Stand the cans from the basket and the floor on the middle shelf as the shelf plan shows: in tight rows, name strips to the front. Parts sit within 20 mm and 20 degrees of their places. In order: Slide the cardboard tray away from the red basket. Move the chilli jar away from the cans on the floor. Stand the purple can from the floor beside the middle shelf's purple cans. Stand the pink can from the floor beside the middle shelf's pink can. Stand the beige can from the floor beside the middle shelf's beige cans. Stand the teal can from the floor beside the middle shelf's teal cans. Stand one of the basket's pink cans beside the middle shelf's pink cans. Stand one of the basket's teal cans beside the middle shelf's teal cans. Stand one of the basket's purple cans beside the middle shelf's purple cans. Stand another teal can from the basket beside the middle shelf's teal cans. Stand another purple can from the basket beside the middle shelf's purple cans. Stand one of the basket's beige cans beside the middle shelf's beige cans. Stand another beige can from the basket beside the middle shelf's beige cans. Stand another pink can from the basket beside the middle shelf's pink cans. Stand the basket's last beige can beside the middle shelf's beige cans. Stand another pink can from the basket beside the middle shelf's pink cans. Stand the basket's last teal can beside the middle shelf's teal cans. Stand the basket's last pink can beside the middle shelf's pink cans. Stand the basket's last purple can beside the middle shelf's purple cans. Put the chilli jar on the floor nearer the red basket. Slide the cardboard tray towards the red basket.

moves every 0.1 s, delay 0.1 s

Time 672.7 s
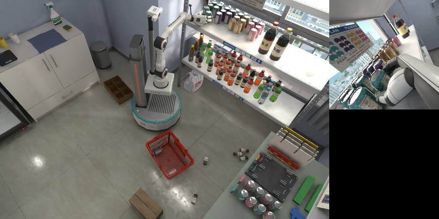C553 R617793773562526574577498436062t522523676i534606678m509607678r485561579l469559572e494794661

R500498499t499498500i500502500m500502500
Rt499495500i500506500m500506500r500499502l500499502
R499497498t499495500i500506500m500506500l501496504
R495498492t499497500r500497508l500499506
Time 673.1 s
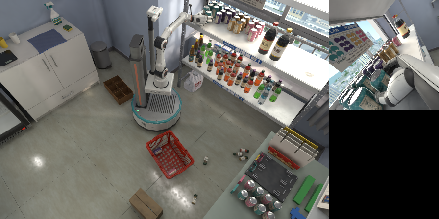C553 R617793773562526574577498436070t522520676i534611678m509612678r485560580l468559573e494794661

R490499486500499501500r500498505l502497506
R488499483499499502500t500501500r501496506l501499507
R488500483498500503500t500505500i500497500m500497500r500499508l501499507
R491501487496500504500t500510500i500492500m500492500
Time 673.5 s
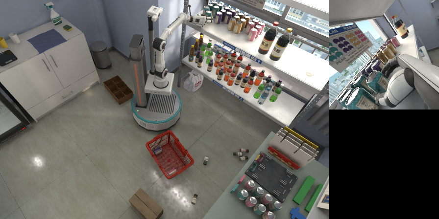C553 R613793768561528574577499436074t521518676i534614678m509614678r486556588l469555581e490795655

R494502491495499504500t500512500i500488500m500488500
Rt500511500i500489500m500488500
R499499497499500501500t500502500i500499500m500499500
Rt501512498i499495499m500495498r500500497l501500497
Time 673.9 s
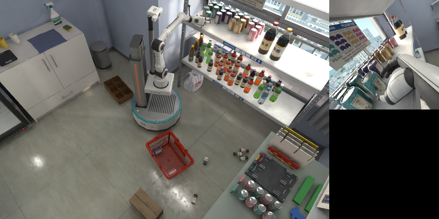C553 R611794765560534573578500437049t521531677i534601678m509601678r486557594l469556585e489795653

R500500499t500501500i500498500m500498500r500500501l501500500
Rt500505500i500497500m500496500r500500499l501500500
R500499499t501513497i499492499m499492498r500501497l500501498
Rt500502500i500499500m500499500r500500501l500500501
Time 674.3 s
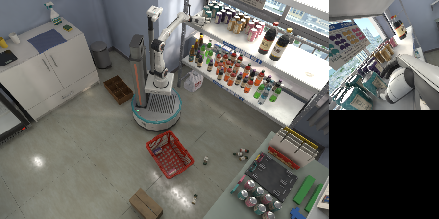C553 R611794765560534573577500437042t522536676i534599678m509599677r486557593l470556584e489795653

R500499499t499495501i500501501m500502501
R502500502t499490502l500499502
R504500504
R506499506
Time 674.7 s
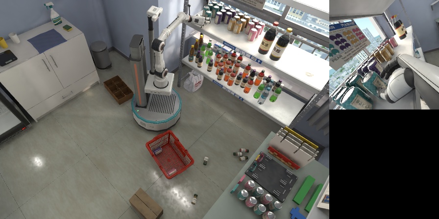C553 R611794766560534573577500437043t521535676i533599678m509599678r486557594l469555585e490795655

R508499507l501500500
R510500509
R511499511
R511499512
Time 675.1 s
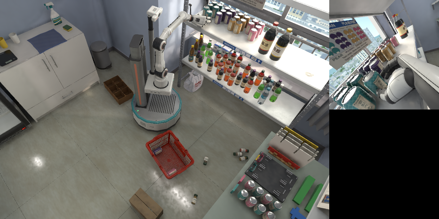C553 R615794770559534573578500437045t521533677i533599678m509599678r486557594l470555585e493794660

R510499510i500500499
R509499508
R507499507
R505499505t500501500
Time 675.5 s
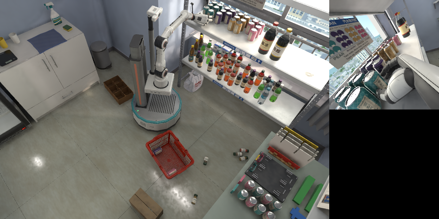C553 R620794774559534573577500437045t521533677i533599678m509599678r486557594l470555585e497794665

R504499504
R504499504
R504499503i501500500
R502499501
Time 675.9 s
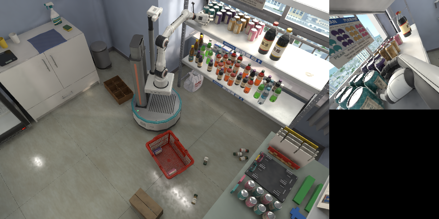C553 R622794777560534573577500437045t521533677i533599678m509599678r486557594l470555585e498794667

Rt501501500i500500501
hold
hold
R496500494t500498500i500502500m500503500
R491500489t500496500i500504500m500504500
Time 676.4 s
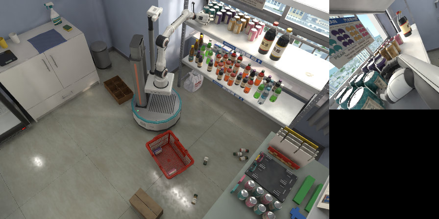C553 R622794777560534573577500437045t522534677i534600679m509599678r486557594l470555585e498794666

R486497483
R484495480i500502500
R482488477
R480480475
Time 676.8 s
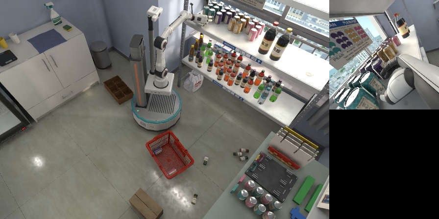C553 R616793769560534573577500437052t521530677i534604679m509603678r486557594l470555585e492794658

R475474471
R472474469
R469478467
R467483466
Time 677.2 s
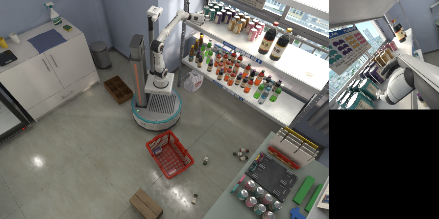C553 R605782757560534573577499437052t521530677i534604678m509603678r486557594l470555585e484796645

R467488467
R469492468
R477496476
R485498484
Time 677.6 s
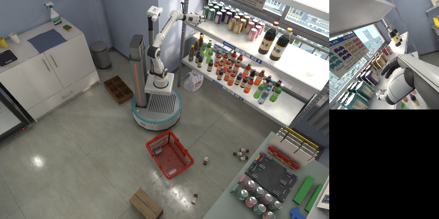C553 R591778743560533573577499436052t521530677i534604678m509603678r486557594l470555585e479801632

R494500493
R499500498
hold
hold
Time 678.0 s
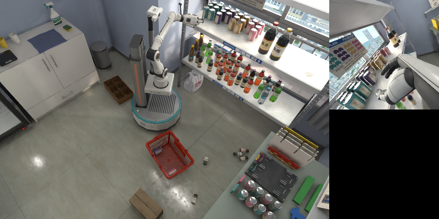C553 R588778740560534573577500437052t521530677i534604678m509603678r486557594l470555585e478802630

hold
B497497500
B493493499
B487487497
B482482496
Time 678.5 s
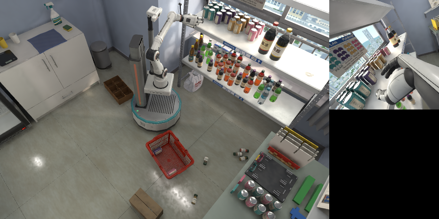C553 R586778739560534573577500437052t521530677i534604678m509603678r486557594l470555585e474802628

B477477495
B472472494
B467468493
B464464492
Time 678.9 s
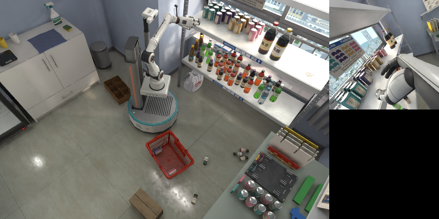C553 R574778728561534572576500435052t521530677i534604678m509603678r486557594l470555585e460802618

B460460491
R499499498 B457458491
B454455491
B452453490
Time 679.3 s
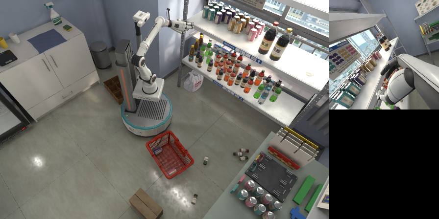C553 R555778711563534570574500433052t521530677i534604678m509603678r486557594l470555585e437802604

B451451489
B449450489
B449450489
B450451489
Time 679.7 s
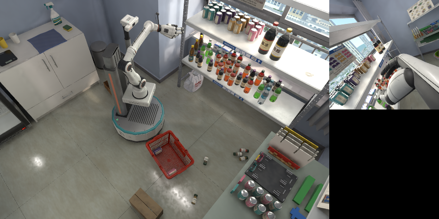C553 R531778691565534568572500431052t521530677i534604678m509603678r486557594l470555585e410802588

B451451490
B453453490
B453455490
B456458491
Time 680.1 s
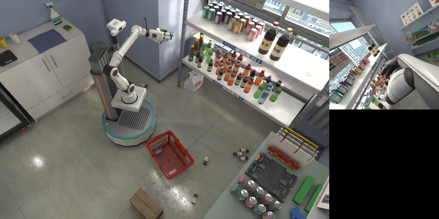C553 R507778672567534566570500429052t521530677i534604678m509603678r486557594l470555585e383802573

B460460491
B463463492
B467467493
B471471494
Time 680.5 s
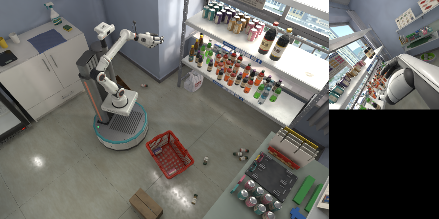C553 R487778658569534564568500427052t521530677i534604678m509603678r486557594l470555585e361802562

B477477495
B481481496
B486486497
B491491498
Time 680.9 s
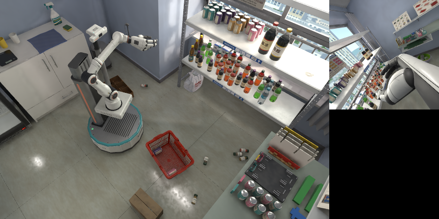C553 R476778650570534563567500426052t521530677i534604678m509603678r486557594l470555585e350802557

hold
B501495499
B503486498
B505476496
